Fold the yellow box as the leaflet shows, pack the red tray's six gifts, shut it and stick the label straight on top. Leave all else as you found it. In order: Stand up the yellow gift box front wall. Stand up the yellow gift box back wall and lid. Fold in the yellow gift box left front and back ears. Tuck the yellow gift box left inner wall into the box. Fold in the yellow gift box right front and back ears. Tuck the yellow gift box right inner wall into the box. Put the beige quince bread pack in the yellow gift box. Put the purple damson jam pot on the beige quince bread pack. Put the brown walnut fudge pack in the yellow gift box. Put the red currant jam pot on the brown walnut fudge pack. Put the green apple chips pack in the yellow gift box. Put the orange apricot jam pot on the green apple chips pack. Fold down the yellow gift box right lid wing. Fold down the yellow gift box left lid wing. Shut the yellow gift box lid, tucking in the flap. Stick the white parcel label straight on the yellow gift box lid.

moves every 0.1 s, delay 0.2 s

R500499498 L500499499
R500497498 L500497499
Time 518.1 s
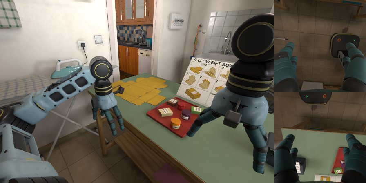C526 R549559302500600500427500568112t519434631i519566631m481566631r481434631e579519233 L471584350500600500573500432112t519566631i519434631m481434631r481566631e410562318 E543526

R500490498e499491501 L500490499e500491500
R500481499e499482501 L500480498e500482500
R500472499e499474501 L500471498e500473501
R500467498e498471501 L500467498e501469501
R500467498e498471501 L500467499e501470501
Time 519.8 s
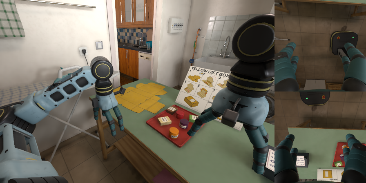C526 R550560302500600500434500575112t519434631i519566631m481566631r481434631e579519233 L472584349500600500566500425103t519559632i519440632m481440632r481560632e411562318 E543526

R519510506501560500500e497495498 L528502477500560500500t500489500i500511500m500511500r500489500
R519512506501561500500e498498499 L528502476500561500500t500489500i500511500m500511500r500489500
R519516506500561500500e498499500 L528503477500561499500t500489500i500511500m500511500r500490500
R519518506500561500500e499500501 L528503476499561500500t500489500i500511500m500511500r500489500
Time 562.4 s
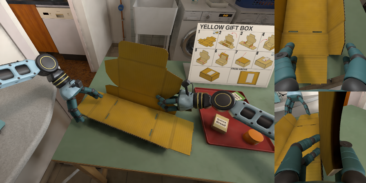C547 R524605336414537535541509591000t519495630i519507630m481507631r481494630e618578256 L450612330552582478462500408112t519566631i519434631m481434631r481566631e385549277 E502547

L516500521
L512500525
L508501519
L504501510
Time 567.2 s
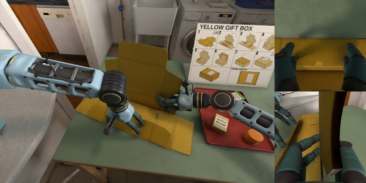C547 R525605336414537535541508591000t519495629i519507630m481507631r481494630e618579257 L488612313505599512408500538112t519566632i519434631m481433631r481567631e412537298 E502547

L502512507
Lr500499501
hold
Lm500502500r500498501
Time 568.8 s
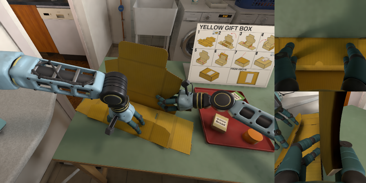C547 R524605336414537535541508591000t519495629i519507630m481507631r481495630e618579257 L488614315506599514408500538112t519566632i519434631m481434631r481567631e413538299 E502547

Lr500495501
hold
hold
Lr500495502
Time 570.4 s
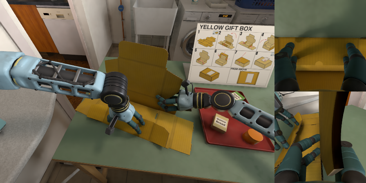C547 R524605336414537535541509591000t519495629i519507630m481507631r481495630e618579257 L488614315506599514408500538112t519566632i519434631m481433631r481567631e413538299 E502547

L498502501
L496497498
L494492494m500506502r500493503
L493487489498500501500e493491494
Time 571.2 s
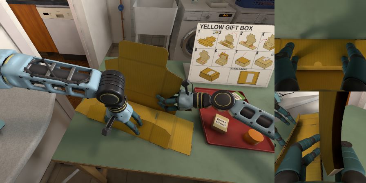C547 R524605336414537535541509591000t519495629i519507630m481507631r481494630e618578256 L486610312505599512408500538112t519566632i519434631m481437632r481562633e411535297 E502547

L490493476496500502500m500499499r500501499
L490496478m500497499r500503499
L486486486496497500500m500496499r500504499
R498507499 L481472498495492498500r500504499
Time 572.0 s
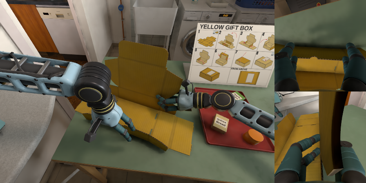C547 R524605336414537535541509591000t519495629i519507630m481507631r481494630e618578256 L478600303504600504405503531112t519566632i519434631m481434631r481565632e401533290 E502547

L454500548482462490500
L460503543481461490500
L465505539480462491500
L468506536480462491500
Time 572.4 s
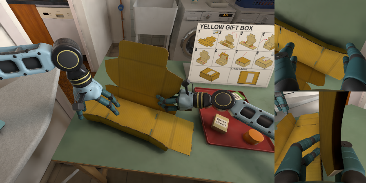C547 R524605336414537535541509591000t519495629i519507630m481507631r481494630e618578256 L464597318517598490402516492112t519566632i519434631m481434631r481566632e390538282 E502547

L469506535480462491500
L470507534480462491500e499510501
L471511533479462490500e502511505
L474518532478464489500e505513508
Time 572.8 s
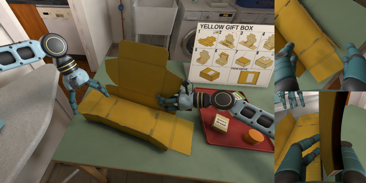C547 R524605336414537535541509591000t519495629i519507630m481507631r481494630e618578256 L453598330534592479417519448112t519566632i519434631m481434631r481566632e388542281 E502547

L480532529477468488500
L487546524477473487500
L493543516482481489500
L497529508
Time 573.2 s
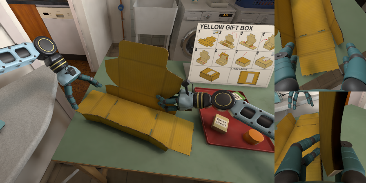C547 R524605336414537535541509591000t519495629i519507630m481507631r481494630e618578256 L446603340553581475446509416112t519566632i519434631m481434631r481566631e390547283 E502547

hold
hold
hold
hold
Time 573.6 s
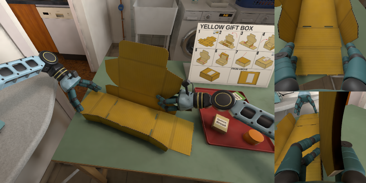C547 R524605335414537535541509591000t519495629i519507630m481507631r481494630e618578256 L444613344565571472461500408112t519566632i519434631m481434631r481566631e393554287 E502547

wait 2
Lt500503498i500497498m500497498r500504498
Lt500512494i500488494m500488494r500513494
Lt500521487i500478487m500478487r500522487
Lt500523484i500476484m500476484r500524484
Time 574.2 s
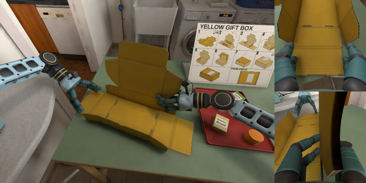C547 R524605336414537535541509591000t519495629i519507630m481507631r481494630e618578256 L444614344565571473461500408112t519568631i519433630m481433630r481568631e393554287 E502547

Lt500517487i500482486m500482486r500518486
Li500490492
Li500495496m500495496
Lm500496497
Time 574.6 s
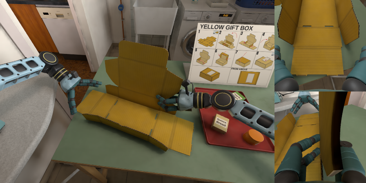C547 R524605336414537535541509591000t519495629i519507630m481507631r481494630e618578256 L444614344565571473461500408112t519593614i519410616m481409616r481592615e393554287 E502547

R498505498 L500500499500499500500
R497505497501500498500 L500501494500495500500
R496505495504500497500 L501501488500489500500
R496505495505500497500 L509504483500486500500
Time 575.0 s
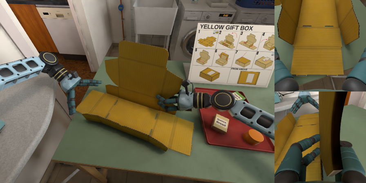C547 R524605335414537535541509591000t519495629i519507630m481507631r481494630e618578256 L444614344565571473462500408112t519595613i519406613m481405613r481594613e393554287 E502547

L518506483500486500500
L521506491500490499500
L517504502
L512502510e508500511
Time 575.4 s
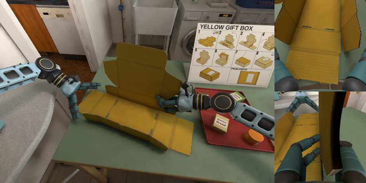C547 R524605335415537537541503591000t519495629i519507630m481507631r481494630e619578255 L448615340568571482475500403112t519595613i519406613m481405613r481594613e387554281 E502547

L509501513500501500500e512498515
L510502510500507500500
L512503504500513500500
L509503498500514500500t500498502
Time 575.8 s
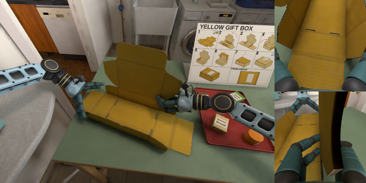C547 R524605335415537537541503591000t519495629i519507630m481507631r481494630e619578255 L452616343569571483477499403112t519596611i519406613m481405613r481594613e389554282 E502547

L505503494501512500500
L501502494t500497503
hold
Lt499497503
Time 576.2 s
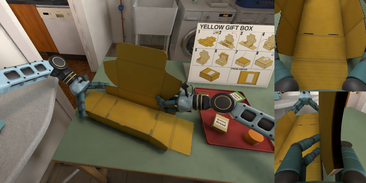C547 R524605335415537537541503591000t519495629i519507630m481507631r481494630e619578255 L454616342566571474464499407112t519596611i519405612m481405613r481594613e393555288 E502547

Lt499497503
Lt499496503
hold
Lt500499501i500501501m500501501r500499501
Lt500497503i500506505m500506505r500494505
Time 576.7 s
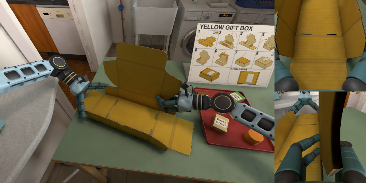C547 R524605335415537537541503591000t519495629i519507630m481507631r481494630e619578255 L454616341565571473462499407112t519595612i519405612m481405613r481594613e394555288 E502547

Lt500487510i500516513m500516512r500484512
Lt500477516i500525517m500524516r500477516
Lt500477513i500525515m500523513r500477513
Lm500516508r500484508
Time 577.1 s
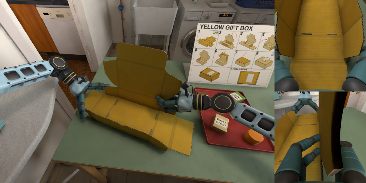C547 R524605335415537537541503591000t519495629i519507630m481507631r481494630e619578255 L454616341565571473462500407112t519589618i519409616m481411618r481589617e393555288 E502547

Lt500492503i500511505
Lt500496502i500507503
Li500506503
Lt500498501
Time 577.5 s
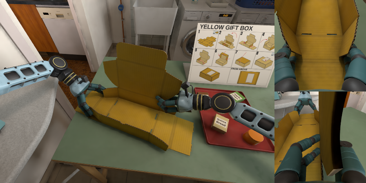C547 R524605335415537537541503591000t519495629i519507630m481507631r481494630e619578255 L454617341565571473462500407112t519567630i519431630m481433630r481567630e393555287 E502547

Lm500502501r500498501
Lt500496501i500506502m500507502r500493502
L501500499500500501500t500491503i500514504m500514504r500485504
L503500498501500503500t500483504i500527505m500527505r500473505
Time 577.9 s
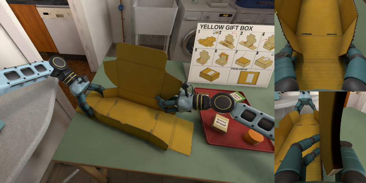C547 R524605335415537537541503591000t519495629i519507630m481507631r481494630e619578255 L454617341565571473462500407112t519565631i519434631m481434631r481566631e393555287 E502547

L505500497502500504500t500475504i500541503m500539502r500461502
L506501497502500505500t500477502i500536501m500537500r500464500
L506503497502500506500t500481500i500525498m500529497r500470497
R498506500497499499500 L506504498502500506500t500491498i500506497m500511497r500488497
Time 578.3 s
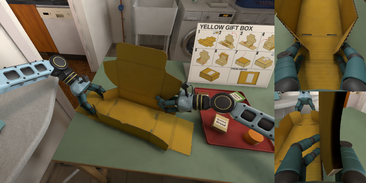C547 R524605335415537537541503591000t519495629i519507630m481507631r481494630e619578255 L455616341564573474462500407080t519551635i519455636m481454636r481546636e393554287 E502547

R499507501496499500500 L505504498502500506500t500496496i500502496m500502496r500496496
R499507502494500501500 L505503497502500506500t500501496i500495496m500494497r500505497
R499508502493500501500 L504502498502500506500i500494497m500492498r500508497
R499508502 L504502498502500506500t500502499i500492499m500491499r500510499
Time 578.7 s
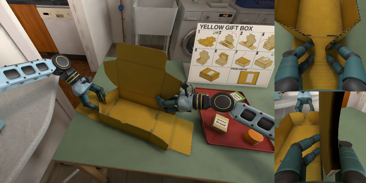C547 R524605335415537537541504591000t519495629i519507630m481507631r481494630e619578256 L456616341559577476462500407044t519535634i519475634m481476633r481523633e393552288 E502547

L504501498502500505500t500505500i500489500m500488500r500512500
L504501498503500505500t500509500i500485500m500483500r500516500
R498508499 L505501499503500506500t500507500i500488500m500486500r500512500
L505501498503500507500i500491500m500489500
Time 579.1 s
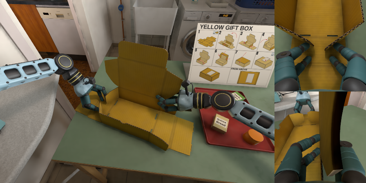C547 R524605336414537535541508591000t519495629i519507630m481507631r481494630e618578256 L457617340554581478462500407054t519538631i519467631m481469631r481533631e393551288 E502547

L506501498503500507500t500502500i500496498m500497499r500502499e504491503
L508501497503500508500t500497500i500504500m500504500r500496500e505488503
L511501496503500508500t500493500i500510500m500510500r500491500
L515501494504500509500
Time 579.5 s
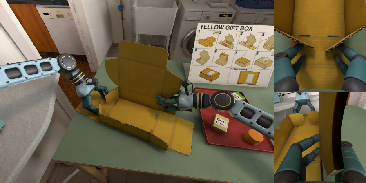C547 R524605336414537535541509591000t519495629i519507630m481507631r481494630e618578256 L459617340548586481462500407073t518545631i519455631m481455631r481544631e394549288 E502547

L518501493504500510500t500494500i500509499m500508499r500492499
L522501492505500512500t500497500i500505499m500504499r500497499
L525501491505500513500t500502500i500498500m500497500r500503500
L527501491506500515500t500507500i500490501m500489501r500511501
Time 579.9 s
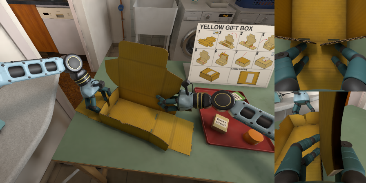C547 R524605336414537535541508591000t519495629i519507630m481507631r481494630e618578256 L462617338539591484462500407060t518539631i519463631m481464631r481535631e396545289 E502547

L528501490507500517500
L527502490507500518500t501511499i500485500m500488500r500512500
L524502491508500519500t501506500i500491500m500497500r500503500e538477516
L520502492507500517500t501511499i500486499m500492500r500508500e536479513
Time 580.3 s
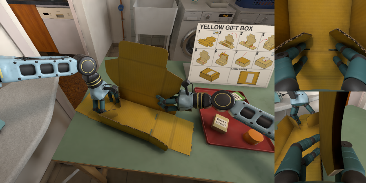C547 R524605336414537535541509591000t519495629i519507630m481507631r481494630e618578256 L470618335524596490462500407068t518543631i519459631m481458631r481542631e402540293 E502547

L516502494506500515500t500509500i500488499
L519501493504500510500t500508499i500490498m500495500r500505500
L527501490503501506500
L536500487t500501500i500499500m500501500r500499500
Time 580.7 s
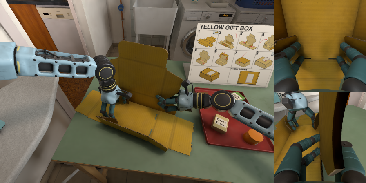C547 R524605336414537535541509591000t519495629i519507630m481507631r481494630e618578256 L476619333505600497462500407091t519554631i519446631m481450631r481550631e414534298 E502547

L542500483t500493502i500510502m500508501r500491501e534497509
L535488486500500500500t500484502i500523503m500521500r500479500
L521469491t500475501i500537500m500534497r500466497
L504452496t500472497i500541494m500538492r500462492
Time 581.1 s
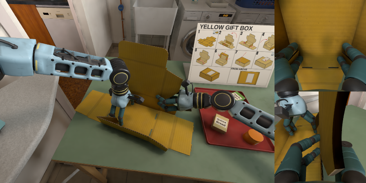C547 R524605336414537535541509591000t519495629i519507630m481507631r481494630e618578256 L486619329500600500462500408096t519556631i519444631m481450631r481549631e423532301 E502547

L492444499t500506498i500490498m500485499r500515499e486477486
L481452490t500516499
L471468475m500471502r500530502
L465485463
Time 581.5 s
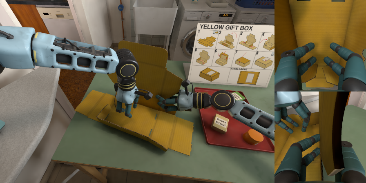C547 R524605336414537535541509591000t519495629i519507630m481507631r481494630e618578256 L491607327500600500462500408036t519531631i519478630m481481629r481518629e424527299 E502547

L462497460
L467511469e468500484
L476526482e482506494
L489530499
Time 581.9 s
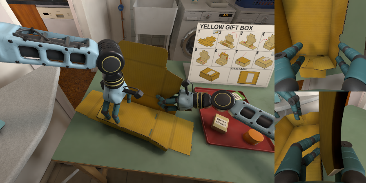C547 R524605336414537535541509591000t519495629i519507630m481507631r481494630e618578256 L481599318500600501462501408079t519548631i519453631m481453631r481547631e413522292 E502547

L500523514
L507512523
L509505525
L507502520
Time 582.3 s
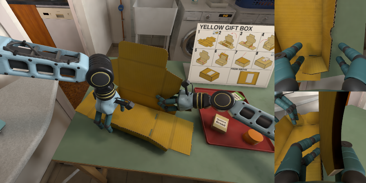C547 R524606336414537535541509591000t519495629i519507630m481507631r481494630e618579256 L476607316500600500462500408080t519548631i519452631m481452631r481548631e409524291 E502547

L504500512
L498495502
L492488493t500499500i500502500m500501500r500498500
L483478495500504499500i500512489m500512488r500488489
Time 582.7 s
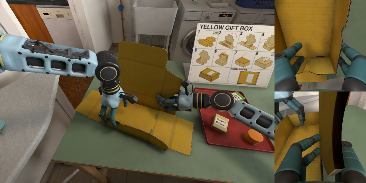C547 R524606336414537535541509591000t519495629i519507630m481507631r481494630e618579256 L479608322499600499462499408080t519549631i519452631m481452631r481549631e413526294 E502547

L473467505500510497500i500514486m500513486r500486486e472494479
R499508501494500501500 L466468516500518495500t500493501i500513495m500513495r500486495
R500509504489500503500 L464477525500527492500t500480499i500517503m500517503r500482503
R501508507484500505500 L464489528500533491500t500471493i500525498m500526498r500474498
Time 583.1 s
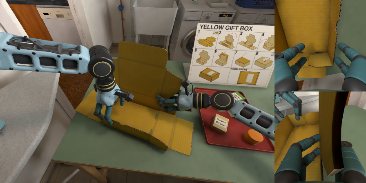C547 R524606336414537535541509591000t519495629i519507630m481507631r481494630e618579256 L475602321501600500458500409070t519548631i519462624m481462624r481539624e408525291 E502547

R502508509481500506500 L464496530500536491500t500499491i500498493m500499493r500501493
R503504507484500507500 L465499529501537490500t500509491i500489493m500489493r500511493
R504499503491500508500 L465501527501537490500t500510493i500486495m500486495r500514495e484519494
R504495499497500509500 L466504524503537489500t500499493i500494497e486518494
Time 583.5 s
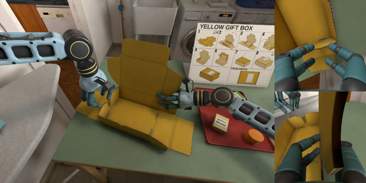C547 R525606338412536531540522589000t519495629i519507630m481507631r481494630e617580258 L464596330510599498432505427029t519525626i519480622m481481622r481519622e398529285 E502547

R505492498501500508500 L467507521504537488500t500494499i500507497m500507497r500493497e488517495
R505491497502500507500 L469510518505537486500t500498497i500500499m500500499r500500499e489520496
R504493498502500506500 L469512516506536486500e490520496
R503495498 L470515514507536485500m500496500r500504500e492519497
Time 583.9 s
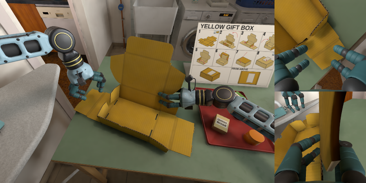C547 R527605338409530528538532587000t519495629i519508630m481507631r481494630e616582257 L454597337521598493410516460048t519533618i519468617m481468617r481532617e393535283 E502547

L470516512508535484500
L470518511508535484500
R500499499501500501500 L471518510508534484500
L477515508507528487500
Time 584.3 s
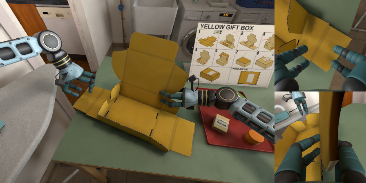C547 R528603338408526529536533587000t519495629i519508630m481507631r481494630e616582255 L444601343534593488406534500049t519533616i519468616m481468616r481532616e390542282 E502547

L486509505
hold
L499501500501503499500
L500500499
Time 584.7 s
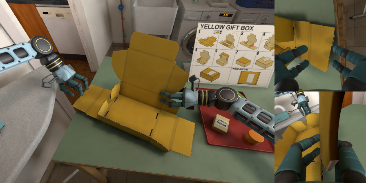C547 R528603338408525529536532588000t519495629i519508630m481507631r481494630e617582255 L437606346543588482417547531049t519533616i519467616m481467616r481533616e390547282 E502547

hold
hold
L500516499499500497500
L501531499497500494500
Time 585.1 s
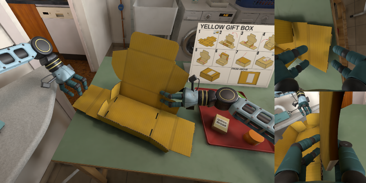C547 R528603338408525529536532588000t519495629i519508630m481507631r481494630e616583255 L436606346544588482419547534049t519533616i519467616m481467616r481533616e390548283 E502547

L502535498497500493500
L504527497498500494500
Re499501501 L510514495e502504503
L516505492
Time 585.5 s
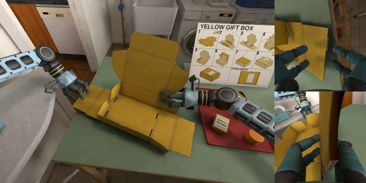C547 R528603338408525529536532587000t519495629i519508630m481507631r481494630e616583255 L437614346548585479422553532049t519533616i519467616m481467616r481533616e391551284 E502547

L521498490
L522493490500500501500
L518486492501500504500
R500500499 L515477493503500507500
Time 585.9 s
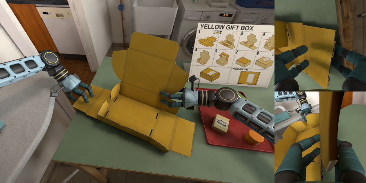C547 R528603338408525529536532588000t519495629i519508630m481507631r481494630e616582255 L441617344550584479423554532049t519533616i519467616m481467616r481533616e391552284 E502547

R499502500500500499500 L518465491505500511500
R497504500499500497500 L525454488506500514500e503472499
R496507500498500494500 L536451484507500516500
R495508501497500493500 L544454481507500517500
